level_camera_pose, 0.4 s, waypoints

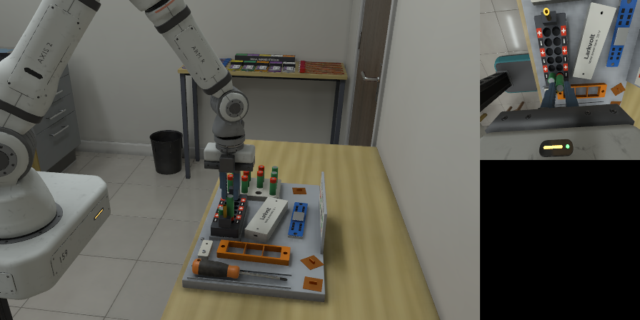R -21 504 890, 0 100 0, 99 0 -14, 17. Base. Camera 1440, 0 42 91, 100 0 0
R495626472500600500599500486017 B500500500

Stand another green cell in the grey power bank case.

R495628473500600500599500485014
